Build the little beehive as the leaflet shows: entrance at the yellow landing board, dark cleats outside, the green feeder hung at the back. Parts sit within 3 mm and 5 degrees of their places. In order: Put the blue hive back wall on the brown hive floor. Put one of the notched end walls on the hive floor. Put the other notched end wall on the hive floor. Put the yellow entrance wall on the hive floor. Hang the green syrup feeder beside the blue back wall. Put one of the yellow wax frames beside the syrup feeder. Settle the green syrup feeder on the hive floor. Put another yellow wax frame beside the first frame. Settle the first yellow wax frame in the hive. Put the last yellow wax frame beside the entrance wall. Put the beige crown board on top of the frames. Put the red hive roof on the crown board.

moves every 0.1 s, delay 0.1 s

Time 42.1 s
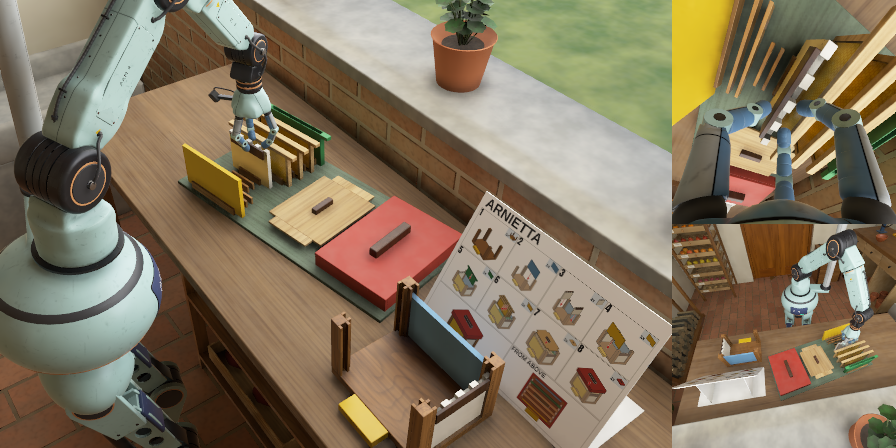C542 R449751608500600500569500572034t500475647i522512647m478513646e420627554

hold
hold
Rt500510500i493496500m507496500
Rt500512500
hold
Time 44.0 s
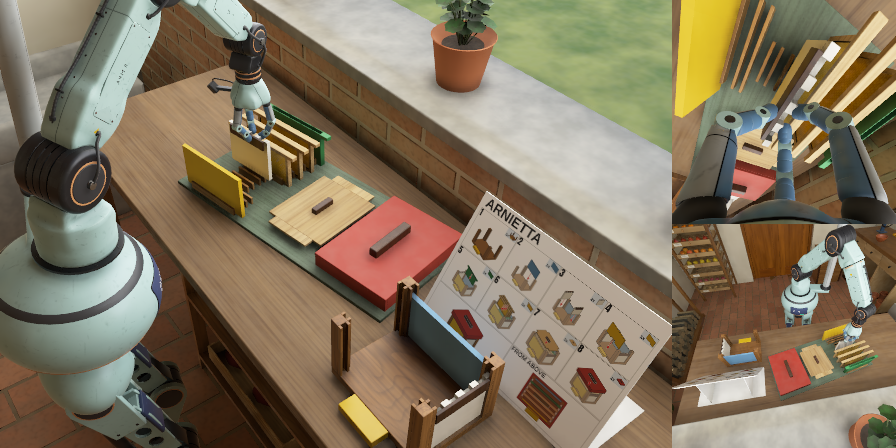C542 R449740608501600500569499572018t500483647i515510646m485510647e418621549

R500447499
R503447494
R507451487499501500500
R513465472499505500500
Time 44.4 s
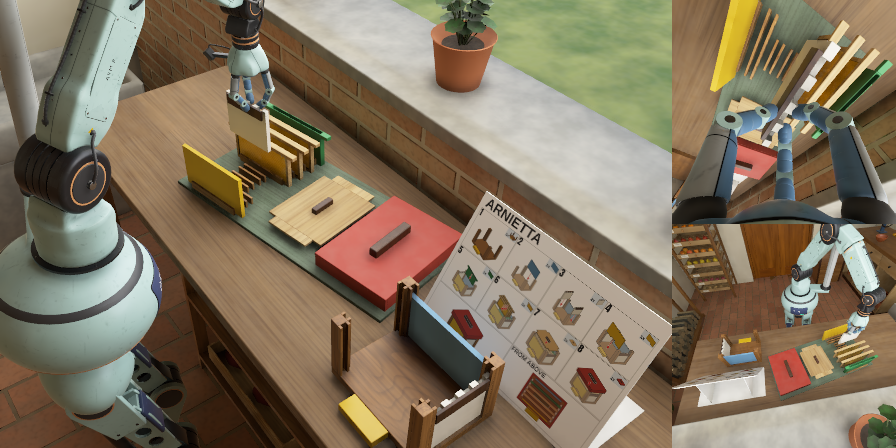C542 R450718605501600500569499572018t500483647i515510646m485510647e413612540

R519478459500510500500
R522487453500515500500
R522492453499518500500
R521496455499519500500
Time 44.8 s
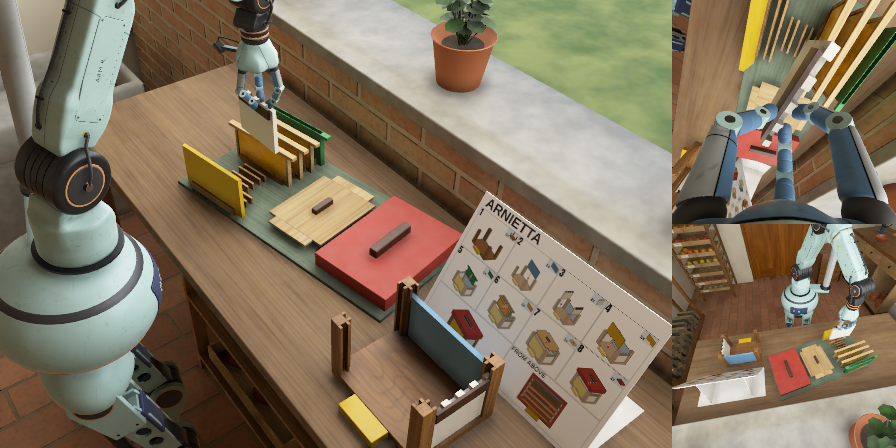C542 R459711586501600501583499556018t500483647i514510646m485510647e412605527

R521498456499520500500
R521499455499520500500
R521500455500519500500
R521499455500519500500
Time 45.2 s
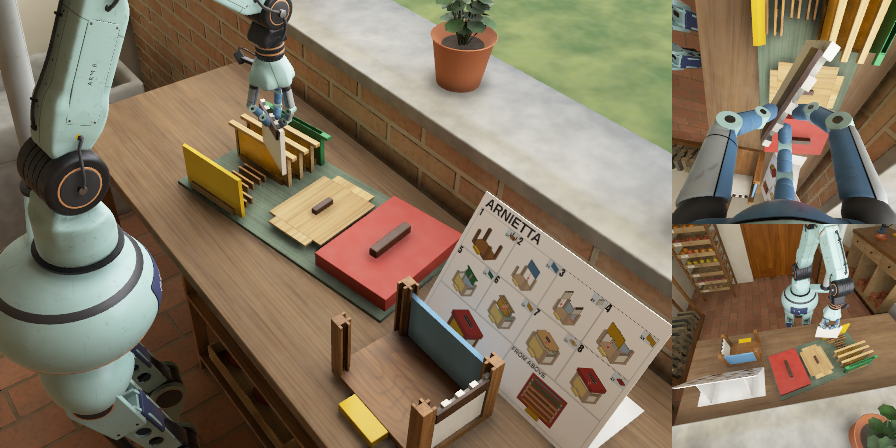C542 R468710566501600501595499530018t500483647i515510646m485510647e412603518

R521499455499519500500
R521500455499519500500
R521500455499519499500
R521499455499520499500
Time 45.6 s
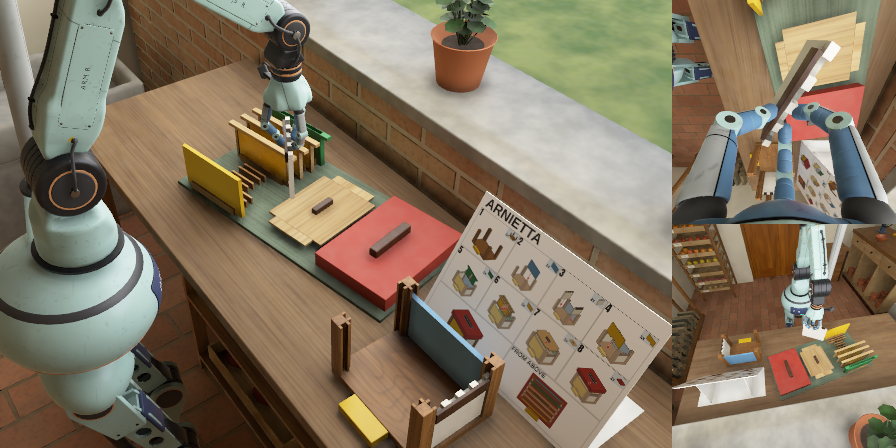C542 R477710546501600500600499501018t500483647i515510646m485510647e413601511

R521499455499519500500
R522500455499519500500
R522500455499519499500
R521500455499520499500
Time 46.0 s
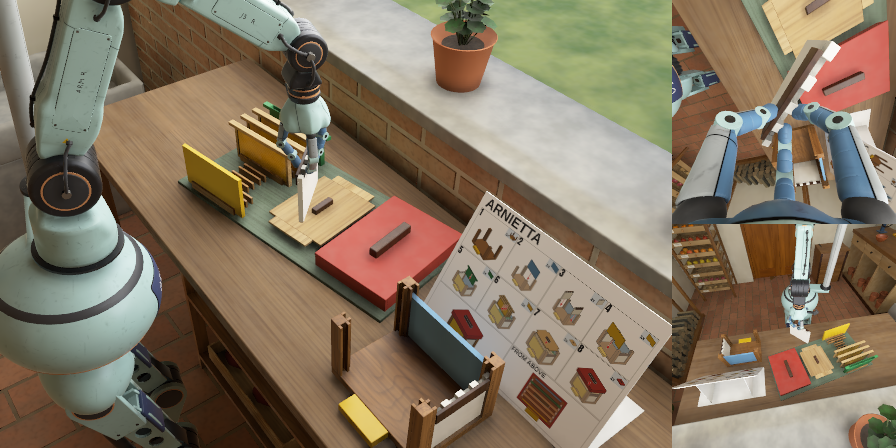C542 R486710527501600500596499472018t500483647i515510646m485510647e416601505

R520500456500519500500
R521500455500519500500
R522500454499520500500
R522500455499520499500
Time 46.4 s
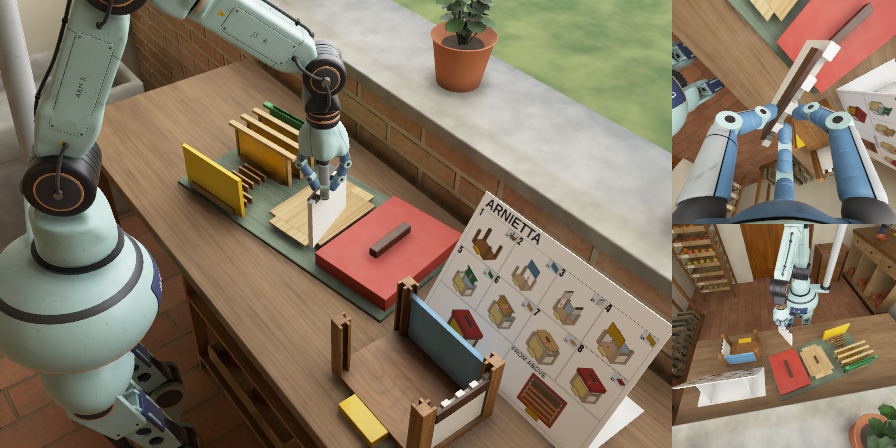C542 R495710507500600500584500445018t500483647i515510646m485510647e421603500

R521500456499519499500
R521499454499519500500
R521500454499518500500
R523501452499514499500
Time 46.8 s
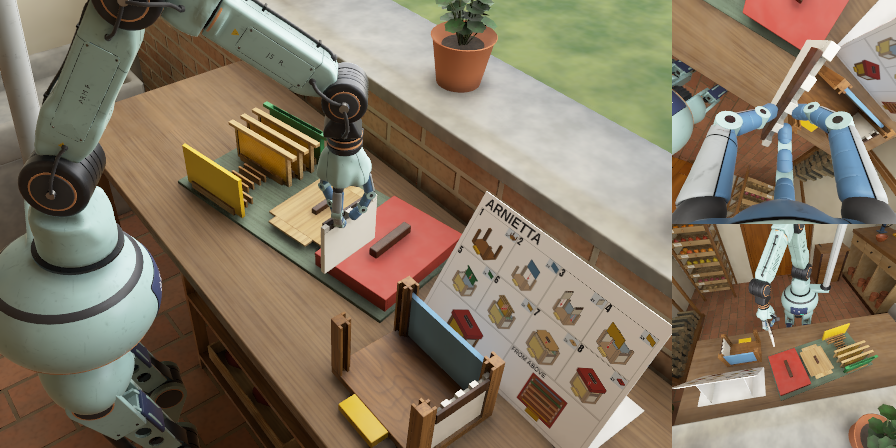C542 R504710487500600500565500424018t500483647i515510646m485510647e428607494

R523501453500510499500
R519502461
R513504471499502500500
R507504483
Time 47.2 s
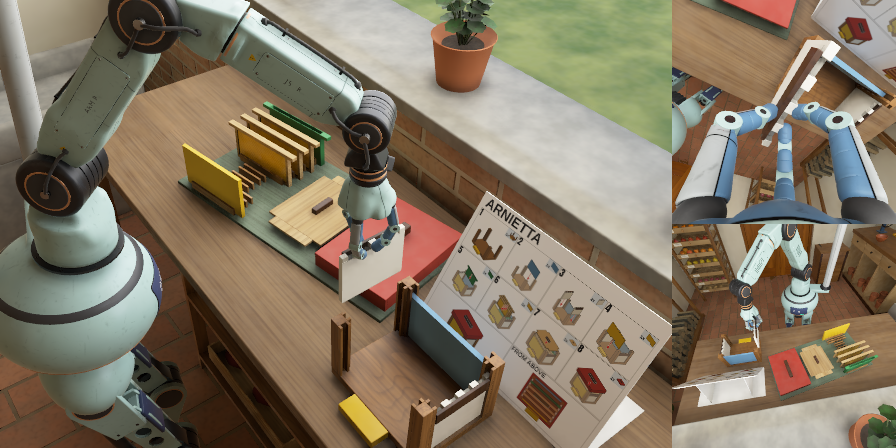C542 R512711470500600500558500418018t500483647i515510646m485510647e435612487

R503503493
hold
hold
R500500500
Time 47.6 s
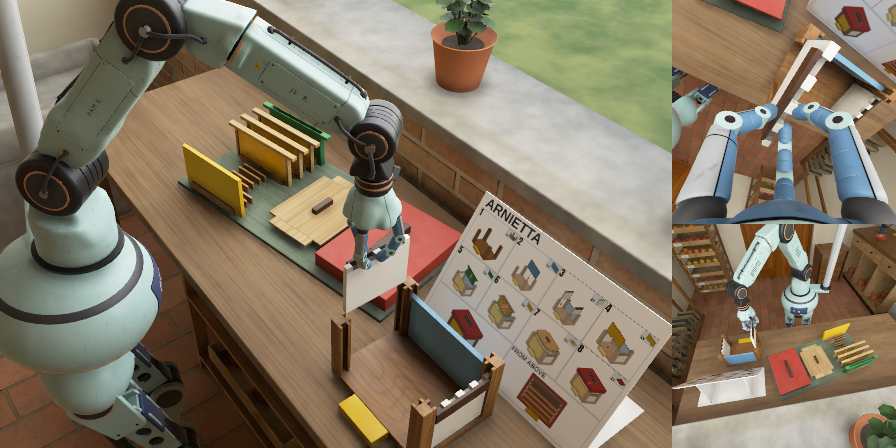C542 R513712468500600499557499418018t500483647i515510646m485510647e436613486

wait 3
R500501501
R500503501
R500505500501500500500
R500505500
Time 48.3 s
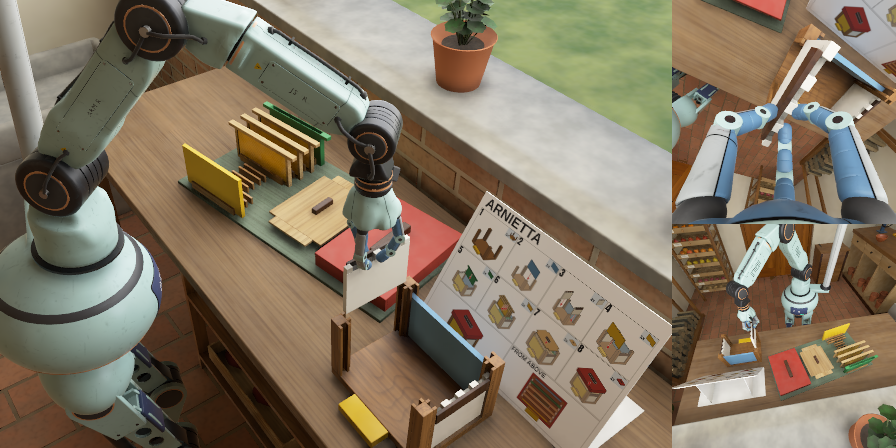C542 R513713468501600499557499418018t500483647i515510646m485510647e436613486

R500505500
R500505500
R500505500
R500504500
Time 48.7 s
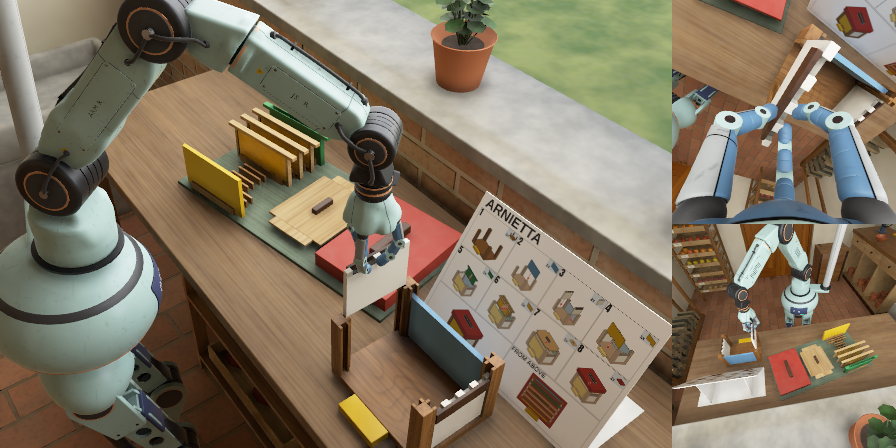C542 R513715468501600500557500418018t500483647i515510646m485510647e437614485

R500503500
hold
hold
R500507500
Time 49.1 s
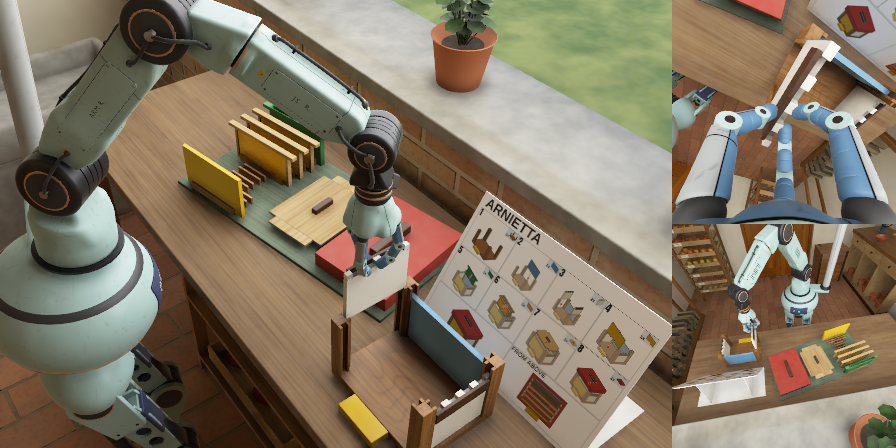C542 R513716468501600500557500418018t500483647i515510646m485510647e438614485

R500515500
R499525500
R500532500
R500535500
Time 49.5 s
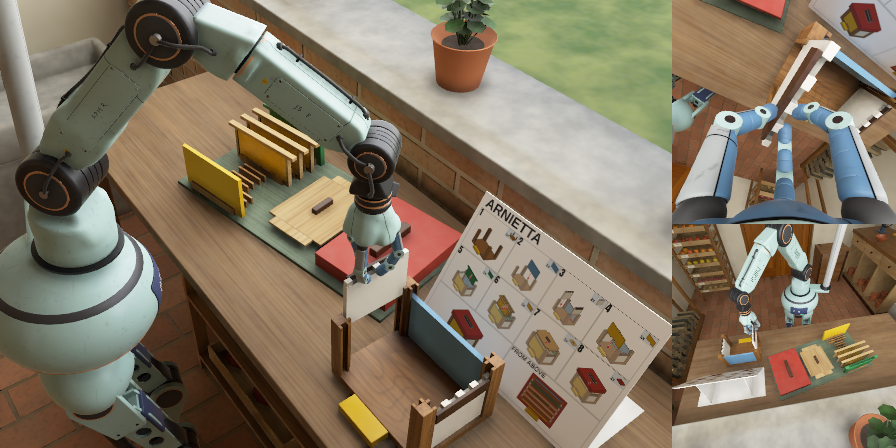C542 R513724468500600500557500418018t500483647i515510646m485510647e442617485

R500536500
R499535500
R499534501
R499530501
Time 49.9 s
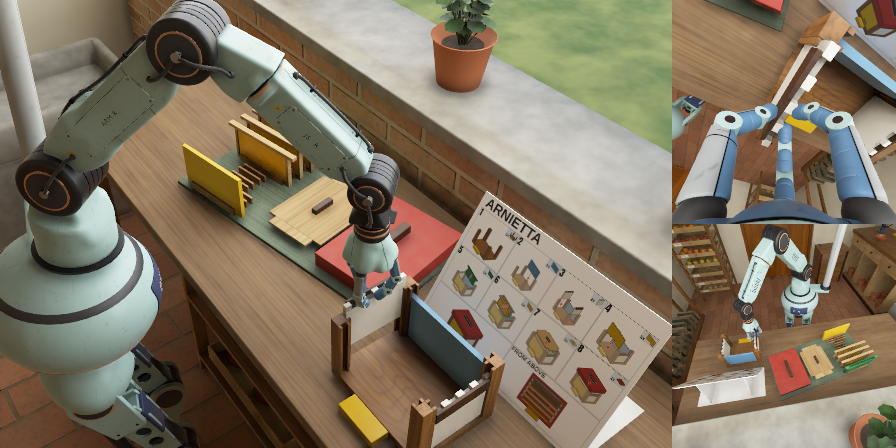C542 R513740468500600500557500418018t500483647i515510646m485510647e448624483

R500523500
R499514500t500504500i501499501m499498500
R499507500t500507499i501498501
R500503500t500510498i501497501m499496500
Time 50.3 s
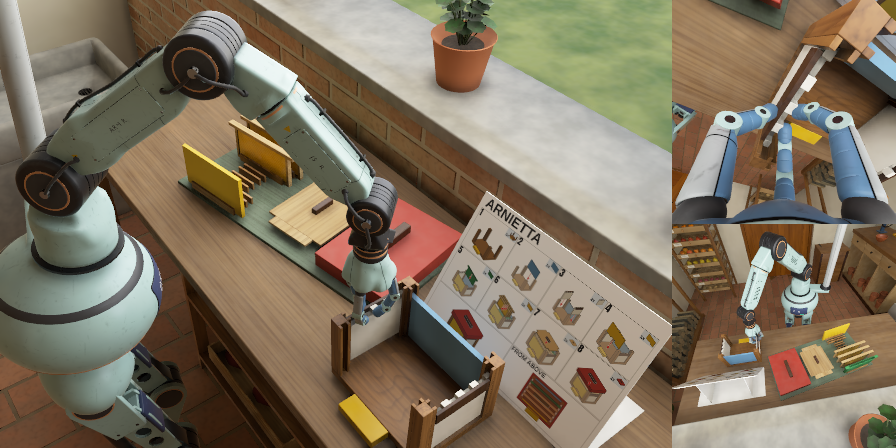C542 R513749468500600500558500418020t500483648i515511647m485511647e451627483

Rt500513496i501494500m499493499
Rt500515494i500492499m500491498
Rt500516491i500489497m501488496
Rt500501496i508497499m493497499
Rt500492496i513501499m487500499
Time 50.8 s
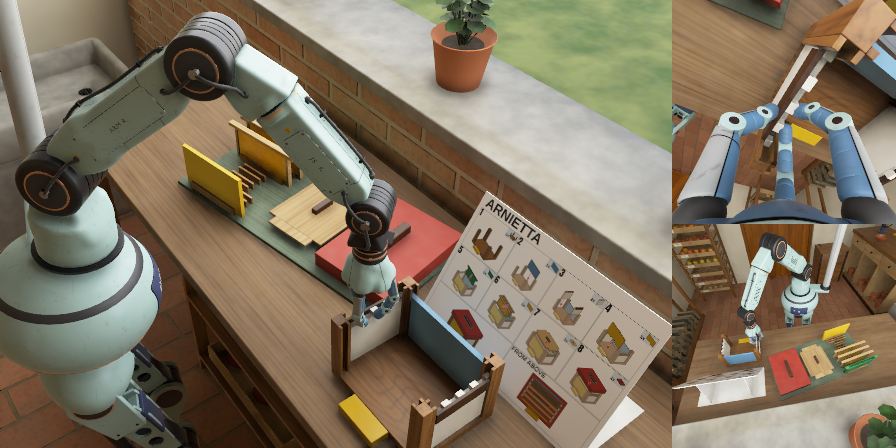C542 R513749468501600500558500418020t500484648i515511647m484511647e451627483

R500500500t500490496m487501499
Rt500487497i513506500m487505500
Rt500491502i507508501m491509501
Rt500499504i498504501m501506502
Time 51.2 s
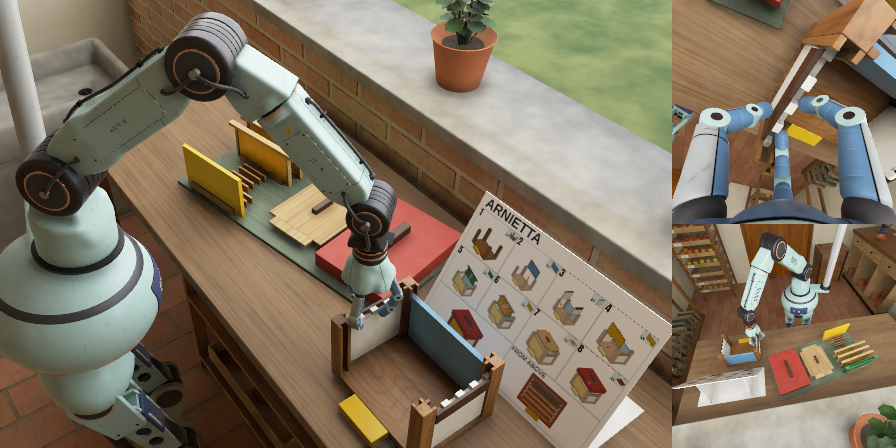C542 R513749468501600500558500418045t500472644i529514647m471513646e451627483

Rt500504504i493500501m509504503
Rt500507502i493497500m508498501
Rt500506499i496497499m505496499
Ri499498499m500496498
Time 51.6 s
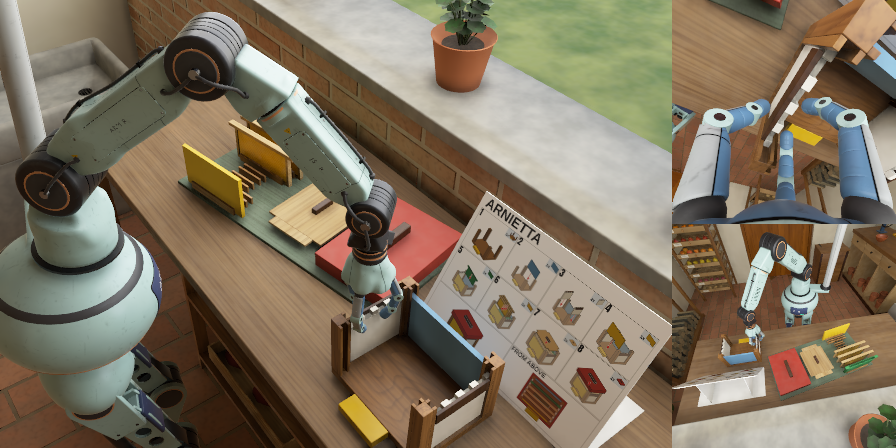C542 R513749468501600500558500418040t500475648i525516648m476518649e451627483

Rm499497498
hold
Rt500501500
R500499500t500499500i496497500m504497500
R500494500t500502499i495497498m504497499
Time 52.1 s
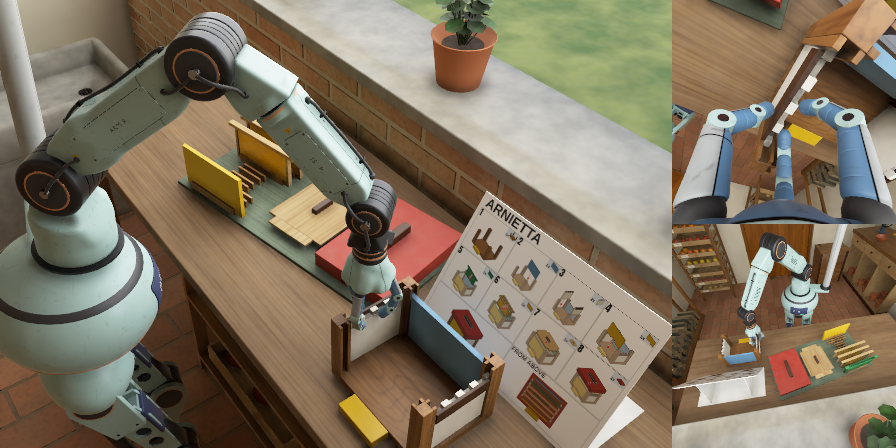C542 R513749468501600500558500418035t500478647i524514647m476514646e451627483

R500487500t500499500i496498500m503498500
R498476503t500499500m502499500
R494469508
R485468520500499500500
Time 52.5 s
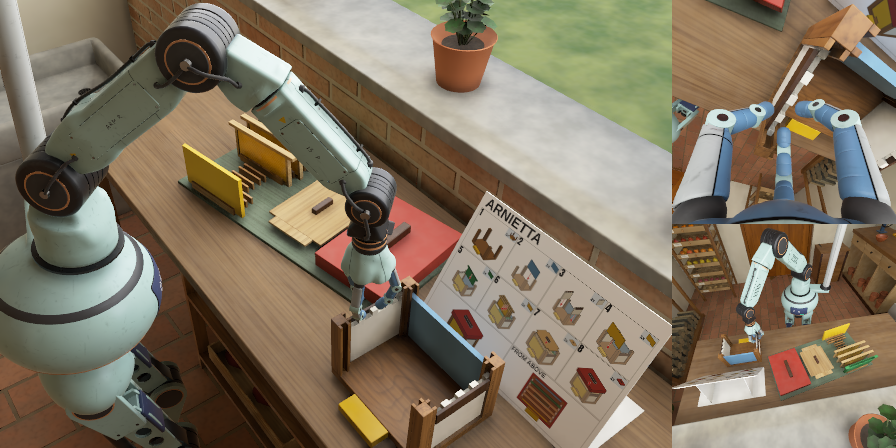C542 R512740470501600500558499418030t500478646i520512647m479512646e446621484

R476475532500497500500
R471486540500491500500
R470495542500486501500
R471499540500483501500
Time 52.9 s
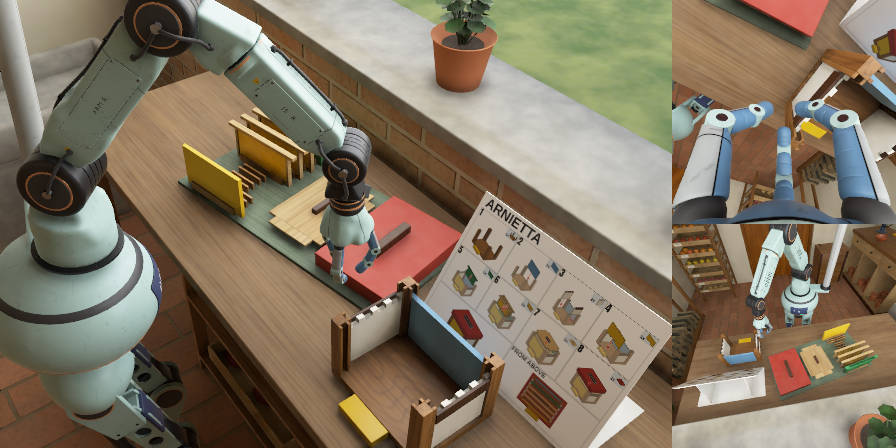C542 R500733485501600500567499426030t500477647i520512647m480512646e436612493

R472500538500481501500
R472500537500480501500
R473500537501480501500
R473500537501481501500
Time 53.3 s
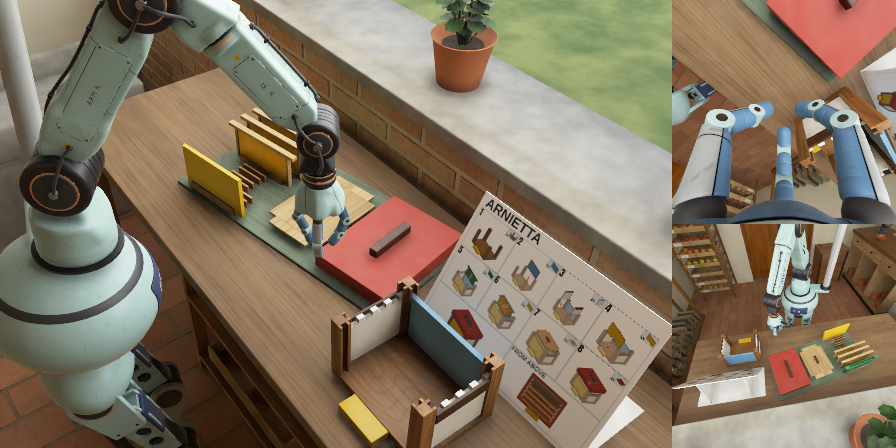C542 R488733502501600499586499448030t500477647i520512647m480512646e428607499

R473500537500481500500
R473500537500481500500
R473500536501481501500
R473500536501481501500
